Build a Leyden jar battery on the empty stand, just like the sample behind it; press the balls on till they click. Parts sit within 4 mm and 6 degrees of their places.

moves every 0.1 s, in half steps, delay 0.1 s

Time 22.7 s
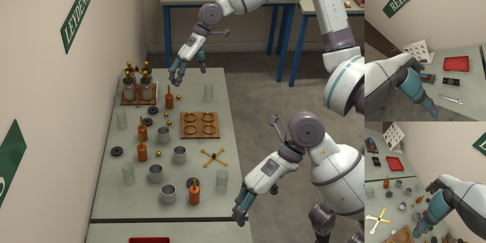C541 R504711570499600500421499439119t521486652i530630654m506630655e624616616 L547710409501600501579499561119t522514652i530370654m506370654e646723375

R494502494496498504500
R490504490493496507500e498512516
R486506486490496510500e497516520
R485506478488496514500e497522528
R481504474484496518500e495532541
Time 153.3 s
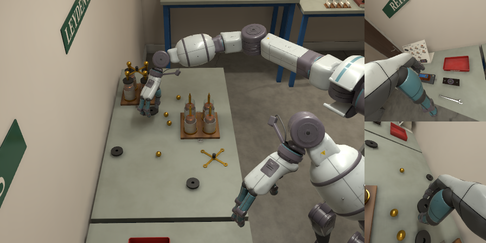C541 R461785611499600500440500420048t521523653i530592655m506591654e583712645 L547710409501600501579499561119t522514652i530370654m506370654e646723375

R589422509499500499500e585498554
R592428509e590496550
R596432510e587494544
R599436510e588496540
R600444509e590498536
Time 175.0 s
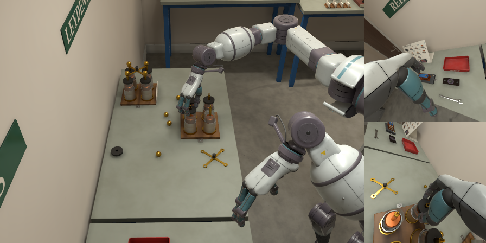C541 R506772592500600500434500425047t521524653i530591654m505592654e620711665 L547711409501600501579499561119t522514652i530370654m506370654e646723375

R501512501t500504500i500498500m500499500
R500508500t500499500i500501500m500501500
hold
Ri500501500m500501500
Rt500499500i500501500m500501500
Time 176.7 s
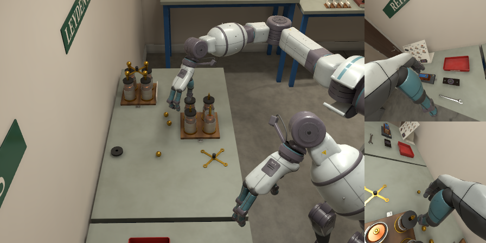C541 R494760587500600500434500425061t521518653i530598655m506598655e608711661 L547711409501600501579499561119t522514652i530370654m506370654e646723375

R395526460
R398534460
R398540460
R398546460
R399552461
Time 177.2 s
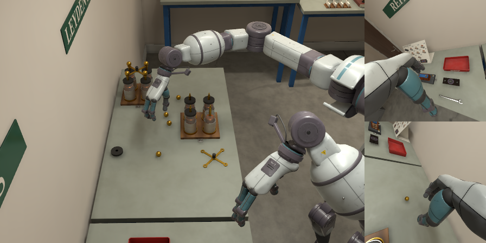C541 R467766577501600499434500425061t521518653i530598655m506598655e583711645 L547710409501600500579499561119t522514652i530370654m506370654e646723375

R402556461
R406558463
R406560463e427514412
R407562464
R407564464
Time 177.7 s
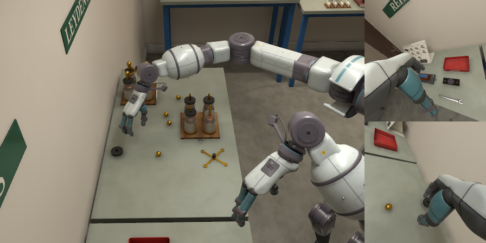C541 R442779567501600499434500425061t521518653i530598655m506598655e562715624 L547710409501600500579499561119t522514652i530370654m506370654e646723375

R416568467
R426568472
R445558481
R468544489
R484524498
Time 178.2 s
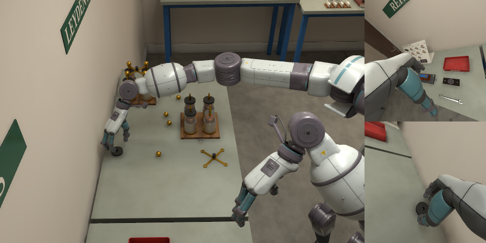C541 R423795559501600499434500425061t521518653i530598655m506598655e546724595 L547711409501600500579499561119t522514652i530370654m506370654e646723375

R494510503
R499502501
hold
hold
hold
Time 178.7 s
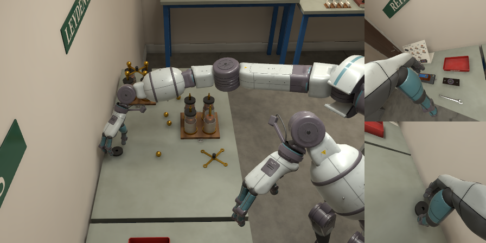C541 R421798558500600500434500425061t521518653i530598655m506598655e545726591 L547710409501600501579499561119t522514652i530370654m506370654e646723375

R499512501500502500500
R497524503
R499530501
R500526500
R500516503
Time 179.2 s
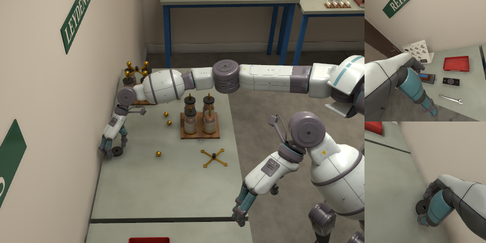C541 R420802558500600500433500425061t521518653i530598655m506598655e544728590 L547710409501600501579499561119t522514652i530370654m506370654e646723375

R501506501
R500502500
hold
hold
hold
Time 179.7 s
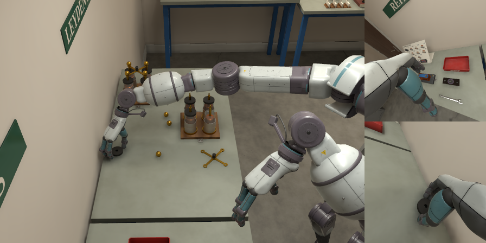C541 R420804559500600500433500425061t521518653i530598655m506598655e544729589 L547710409501600501579499561119t522514652i530370654m506370654e646723375

Rt500504500i500496500m500496500
Rt500507500i500493500m500493500
Rt500505500i500490500m500494500
Rt500504500i500495500m500495500
Rt500499500i500499500m500499500
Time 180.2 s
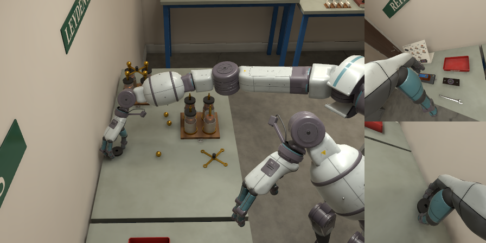C541 R420804559500600500433500425051t521522653i530592655m506592655e544729589 L547710409501600501579499561119t522514652i530370654m506370654e646723375

Rt500505499i500497499m500499499
Rt501511498i500494498m500498499
Rt501516498i500491498m500496499
R500496500t501514498
R503490500t501514498i500490499m500495499
R504472501e507478521
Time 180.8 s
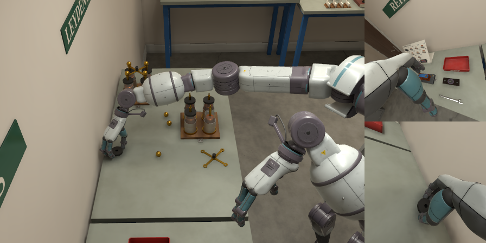C541 R420804559500600500433500425048t521523653i530592654m506591654e544729589 L547711409501600501579499561119t522514652i530370654m506370654e646723375

R510454504e511466537
R528430509
R551418515
R572416525
R583424528
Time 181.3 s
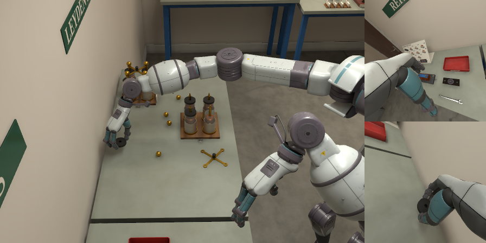C541 R427789561499600501433500426048t521523653i530592655m506591654e549720603 L547711409501600501579499561119t522514652i530370654m506370654e646723375

R590434530
R593440527
R596446527
R597448529
R600452532
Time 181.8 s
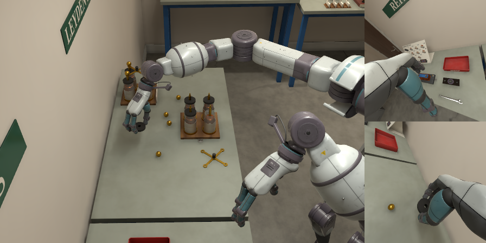C541 R451774568499600501433500426048t521523653i530592655m506591654e567713631 L547711409501600501579499561119t522514652i530370654m506370654e646723375

R601454533
R601460533e581496567
R600462532e582500562
R603466532e587502558
R603464532e587500553
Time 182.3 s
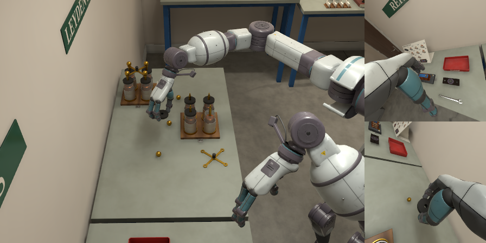C541 R476763576499600500433499426048t521523653i530592655m506591654e588711650 L547711409501600501579499561119t522514652i530370654m506370654e646723375

R605470535e588504548
R604470533
R604474533
R605478535
R607484533e603508535
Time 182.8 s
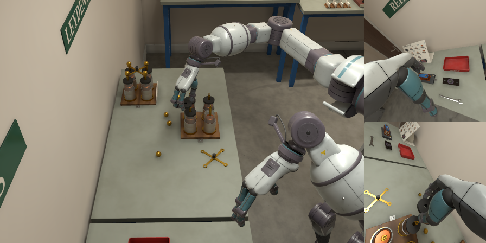C541 R503756584499600500433499426048t521523653i530592655m506591654e612712662 L547711409501600501579499561119t522514652i530370654m506370654e646723375

R607490533e603512529
R597500532
R582512527
R552522517
R524526508
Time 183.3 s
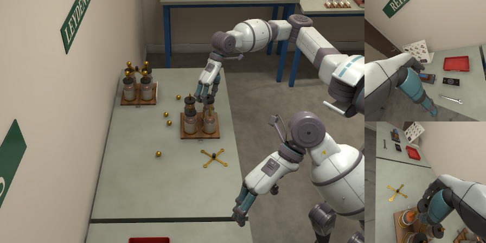C541 R527756592499600500433499426048t521523653i530592655m506591654e637713669 L547710409501600501579499561119t522514652i530370654m506370654e646723375

R504520504
R499514501
hold
R501502501
R501500501
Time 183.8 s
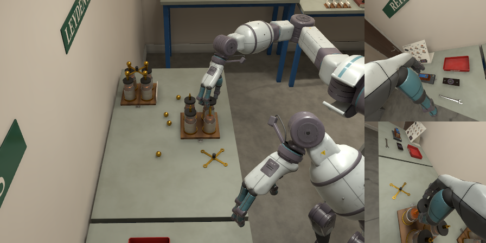C541 R529760592500600500433500426048t521523653i530592655m506591654e641713670 L547711409501600501579499561119t522514652i530370654m506370654e646723375

hold
hold
R499508499e500508500
R501518499e499510499
R501524499
R500524500
